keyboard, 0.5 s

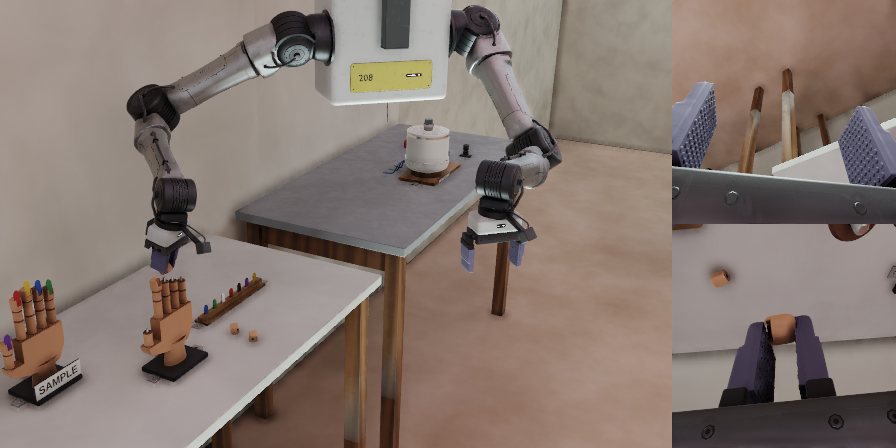R -381 740 1572, -25 96 10, -38 -1 -93, 19. L 317 668 1436, 0 100 0, -96 0 -27, 94. Camera 1719, 0 38 93, 100 0 0

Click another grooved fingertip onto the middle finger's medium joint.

R> d8 r21 s16 k11 e28 l13 x19
